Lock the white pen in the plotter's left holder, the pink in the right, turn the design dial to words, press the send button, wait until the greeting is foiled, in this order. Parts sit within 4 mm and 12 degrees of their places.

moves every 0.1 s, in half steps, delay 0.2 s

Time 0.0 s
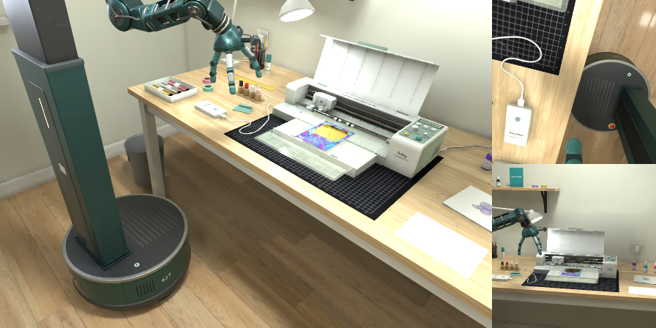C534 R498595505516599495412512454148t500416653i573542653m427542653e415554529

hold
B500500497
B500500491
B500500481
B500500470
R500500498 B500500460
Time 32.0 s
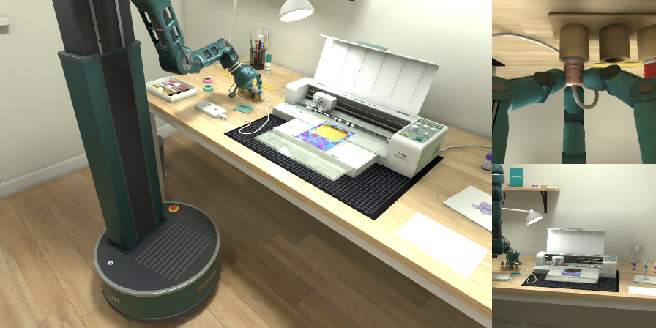C534 R520639601555565553463462585009t500484652i514508652m495503652e450588529

R500460500
R500470500t500510496i487492493m513493492
R500484500
hold
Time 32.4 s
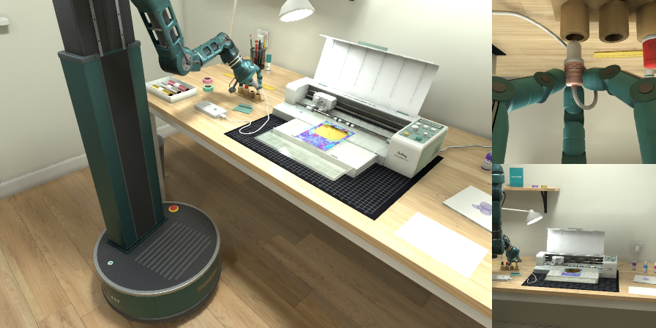C534 R520633601555565553463462585009t500484652i514508652m495503652e449588528

hold
hold
R493492486
R485482468
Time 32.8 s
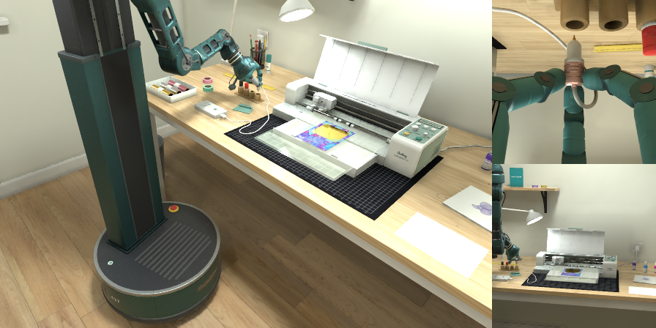C534 R520631601555565553463462585009t500484652i515508652m495503652e449588528

R481474448
R486470435
R511472424t500511495i485492492m514492491
R540478417499500502500t500512494i484491491m516491489
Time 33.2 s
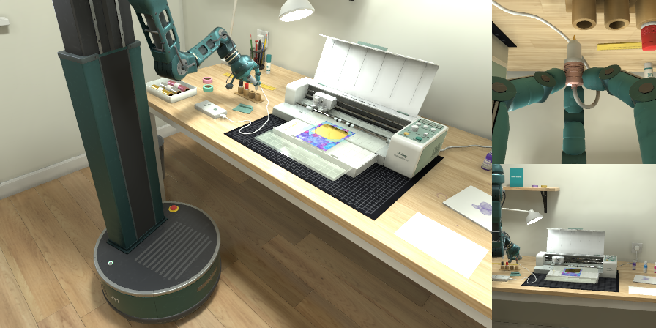C534 R517627593555565553463462585009t500484652i515508652m495503652e447590523

R567484409t500511495i485492492m514492491
R581486406497500501500t500510495i486492493m513493491
R584488416497500503500
R583490433497500503500t500511495i485492492m514492491
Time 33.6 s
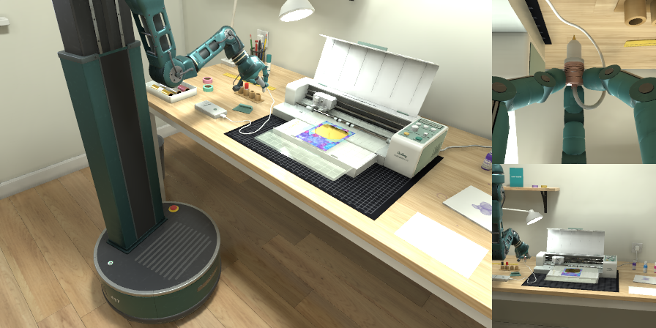C534 R527623575554566553463462585009t500484652i515508652m495503652e445592513

R583494453
R582498470497502501500m515492490
R582500481497502503500t500513494i483490490m517490488
R579500488t500515493i481489489m518489487
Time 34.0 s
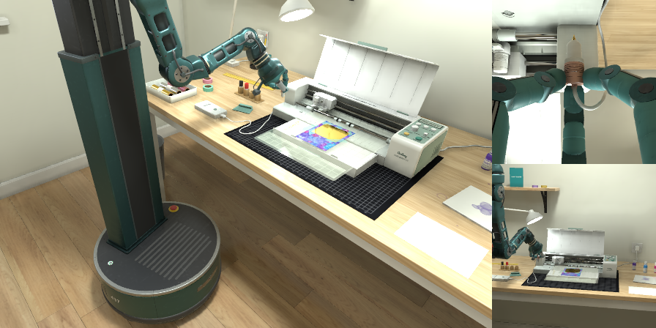C534 R545621562552568552464463585009t500484652i515508652m495503652e452591513

R564500493497500501500
R544500495
R521500496
R505500498
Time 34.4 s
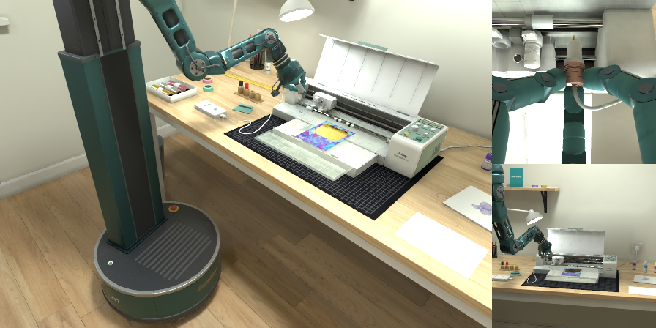C534 R560621559551570551464464586008t500484652i514508652m496503652e465587517

hold
hold
R514500487502502496500
R530502471506502492500
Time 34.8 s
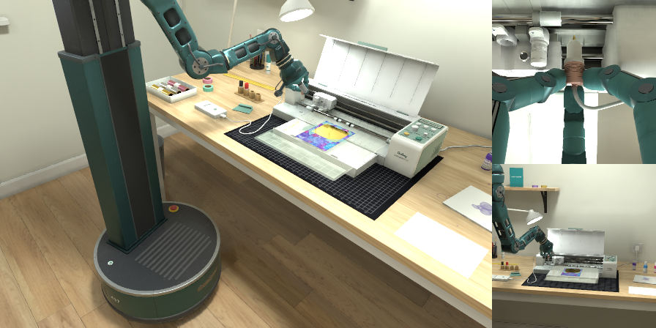C534 R562621559551570550464464586008t500484652i514508652m496502652e467586517

R542502457511500489500
R549504451514500488500
R551502461511502489500
R549504477508502492500
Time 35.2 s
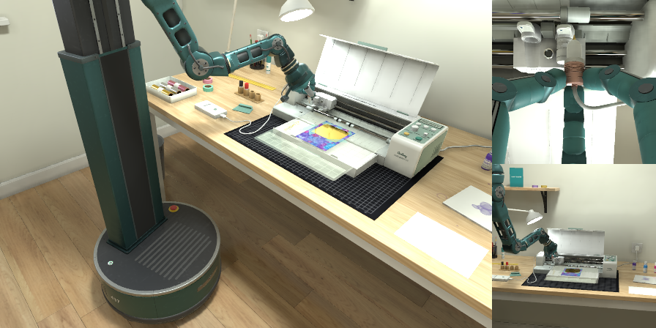C534 R568621553555564554462461584008t500484652i514508652m496502652e468586515

R544506499502500494500
R536508513
R522516514
R510522507
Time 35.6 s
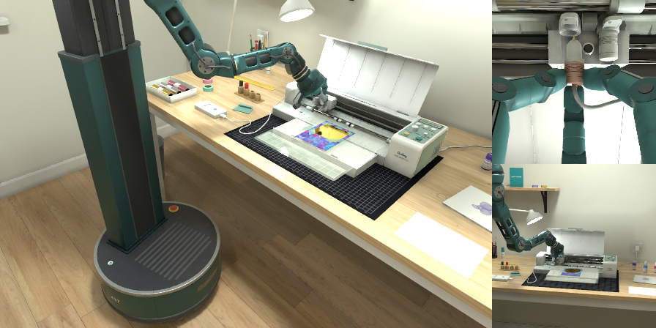C534 R579622549559558556461460583008t500484652i514508652m496502652e474583513

R504514502
hold
hold
R500504500
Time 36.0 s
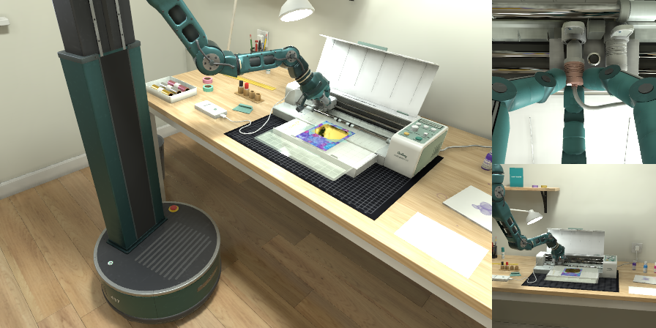C534 R581626551559558556461460583008t500484652i514508652m496502652e477581514

R500506500
R499506497
hold
R497504497
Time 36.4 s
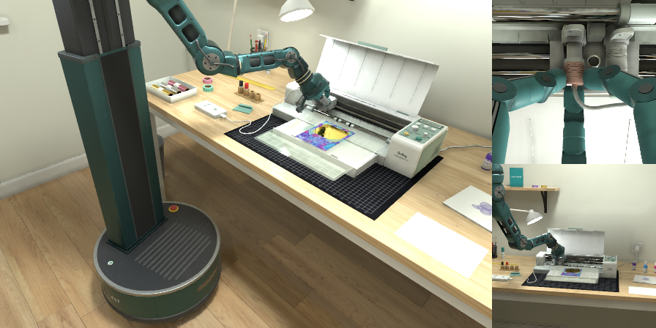C534 R581626551559558556461460583008t500484652i514508652m496502652e477581514

hold
R498504499
R498502499
hold
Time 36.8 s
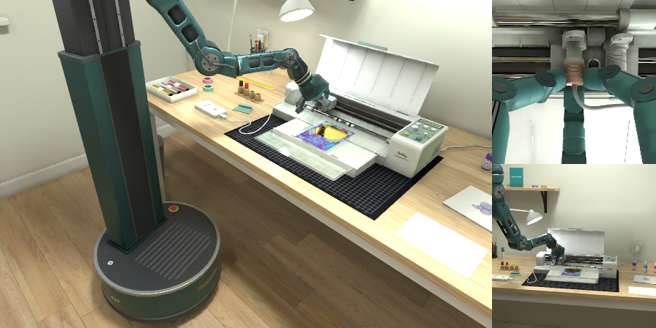C534 R581627550559558556461460583008t500484652i514508652m496502652e477582514

hold
hold
R500500500503500499500t500513494i482490490m516491489
Rt500508496i489494494m506497494
